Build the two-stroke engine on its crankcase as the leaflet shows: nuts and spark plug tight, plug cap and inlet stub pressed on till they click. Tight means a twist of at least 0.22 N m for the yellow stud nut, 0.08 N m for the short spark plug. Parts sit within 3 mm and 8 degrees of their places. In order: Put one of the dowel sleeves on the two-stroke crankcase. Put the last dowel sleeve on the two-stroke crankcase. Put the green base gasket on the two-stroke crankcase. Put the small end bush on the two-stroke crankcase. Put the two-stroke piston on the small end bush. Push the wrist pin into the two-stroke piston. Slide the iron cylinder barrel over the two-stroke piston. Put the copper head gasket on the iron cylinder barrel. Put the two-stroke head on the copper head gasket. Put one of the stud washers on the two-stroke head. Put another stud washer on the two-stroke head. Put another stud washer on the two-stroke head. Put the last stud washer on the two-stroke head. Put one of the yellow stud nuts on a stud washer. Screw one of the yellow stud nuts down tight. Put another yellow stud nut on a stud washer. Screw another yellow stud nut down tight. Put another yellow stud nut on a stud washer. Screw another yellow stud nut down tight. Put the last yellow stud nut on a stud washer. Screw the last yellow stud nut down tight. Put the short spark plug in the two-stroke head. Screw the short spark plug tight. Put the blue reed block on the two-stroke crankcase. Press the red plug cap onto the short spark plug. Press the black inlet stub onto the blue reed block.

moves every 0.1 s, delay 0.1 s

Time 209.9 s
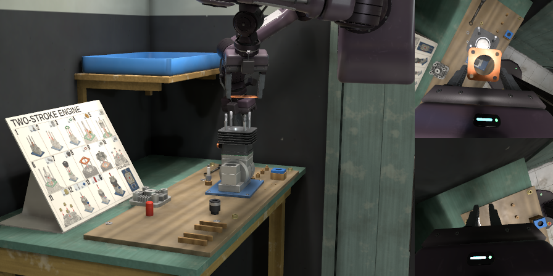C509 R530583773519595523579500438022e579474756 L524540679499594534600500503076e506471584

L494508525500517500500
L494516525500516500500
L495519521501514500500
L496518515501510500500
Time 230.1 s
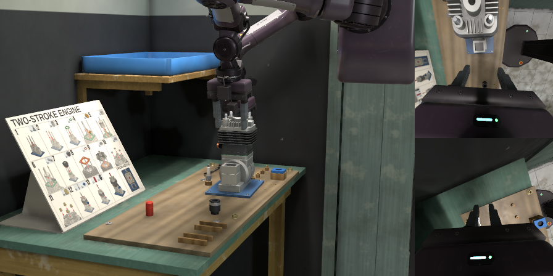C509 R530583773519596523579500438022e579474756 L515563664506599512590500457064e506471587

L492534450496506502500
L491533451497505502490
L492533450497506502500
L491533451497506502492
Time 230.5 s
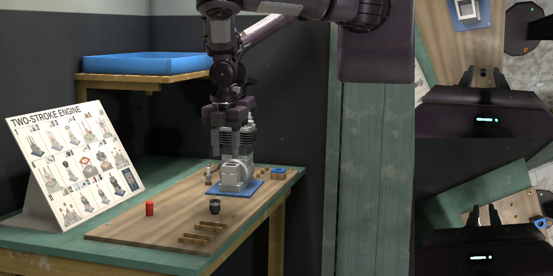C509 R530583773519595523579500438022e579474756 L511578642503600506586500449045e507476573

L492532452497505502500
L492530455497505502494
L493526462498505502500
L494522470498504502500e507513483
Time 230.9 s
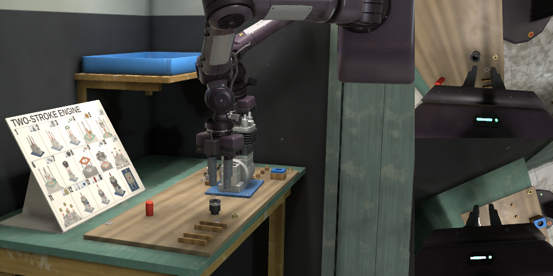C509 R530583772519595523579500438022e579474756 L507593621501600501581500442031e510481560

L497520480
L499519490
L500514496
L501509499
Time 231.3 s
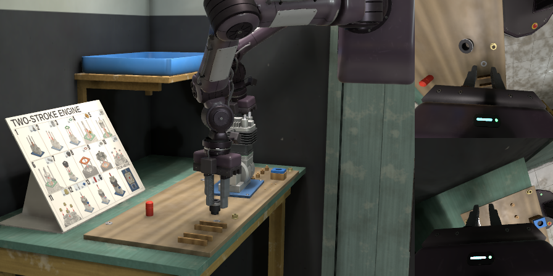C509 R530583772519595523579500438022e579474756 L505602614500600500580500440031e512486555

L501505500
L501502500
L501500500
hold
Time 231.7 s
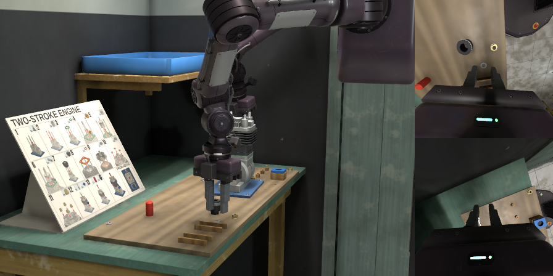C509 R530583772519595523579500438022e579474755 L506604614500600500580500440031e512488556

hold
hold
hold
L501500501
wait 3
L500508499500501500500
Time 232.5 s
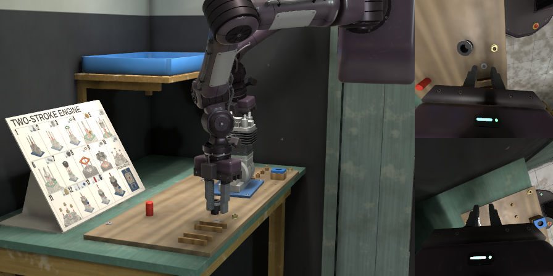C509 R530583773519595523579500438022e579474755 L506604615500600500580500440031e512488556

L500516500
L501516500
L501510499
L501505499
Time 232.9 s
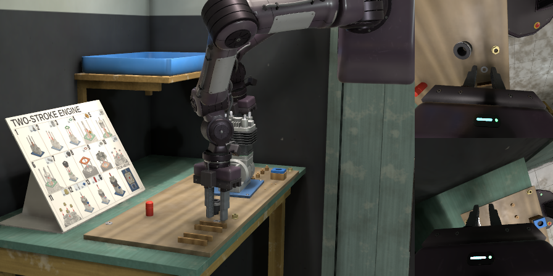C509 R530583773519595523579500438022e579474755 L505609615500600500579500439031e511491558

hold
L501501499500500500496
hold
hold
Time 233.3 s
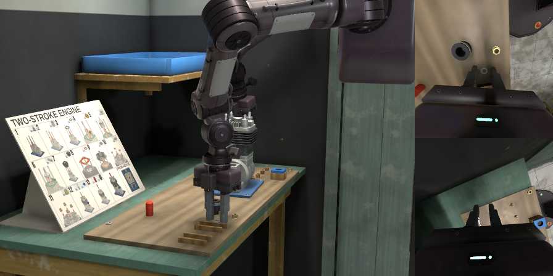C509 R530583772518595523579500438022e579474755 L505610615500600500579500439031e511491559

L501501499500500500496
hold
L501501499500500500496
hold
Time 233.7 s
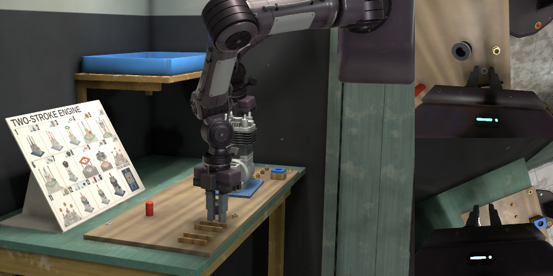C509 R530583773519595523579500438022e579474755 L505610615500600500579500439023e511491558

L501501499500500500496
hold
hold
hold
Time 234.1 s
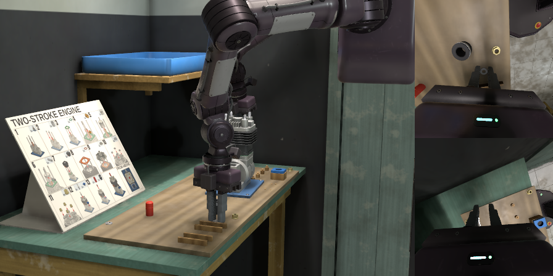C509 R530583773519595523579500438022e579474755 L505610615500600500579500439017e511491559

L501501499500500500496
hold
hold
hold
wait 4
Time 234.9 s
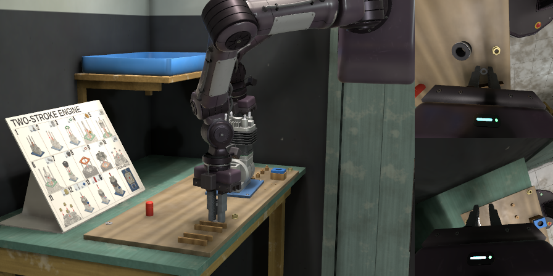C509 R530583773519595523579500438022e579474755 L505610615500600500579500439017e511491559

hold
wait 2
L501492499
L501482500
L502474505500501500500
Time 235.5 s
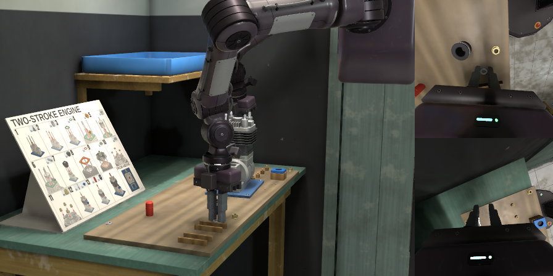C509 R530583773519595523579500438022e579474755 L505609615500600500579500439017e511491558

L504470511500502500500
L507465520500504500500
L509460529500506500500
L510456534499507500500
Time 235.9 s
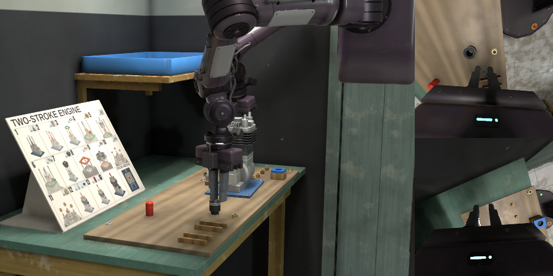C509 R530583772519595523579500438022e579474756 L507596620500600501577500436017e511485558

L511455536499508500500
L511454536500508500500e493477531
L511454536500507499500e495473532
L512456537500507499500e497468536
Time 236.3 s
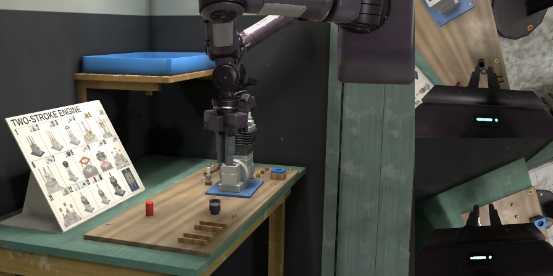C509 R530583773519595523579500438022e579474756 L511576636500600500569500428017e507476569

L513459540500508500500e501462542
L513466544500508500500e505466546
L514472548500508500500e506479547
L515478552500508500500e507489549
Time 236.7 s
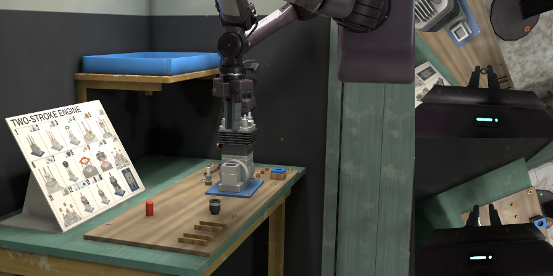C509 R530583773519595523579500438022e579474756 L516558654500600499560500420017e508461587

L515484552501507500500e510494550
L515489547501506500500e513495545
L513491540501506500500e518488541
L510493531501505500500e516490532
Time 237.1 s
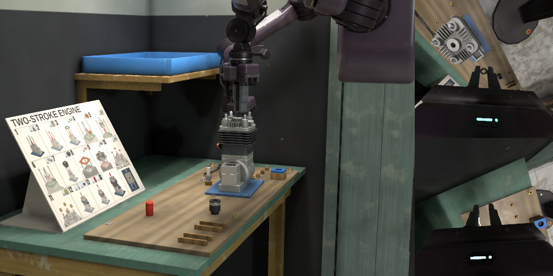C509 R530583773519595523579500438022e579474755 L523551677500600499551499414017e513456608

L507496522501503500500
L504504512
L502510504500501500500
L500510500
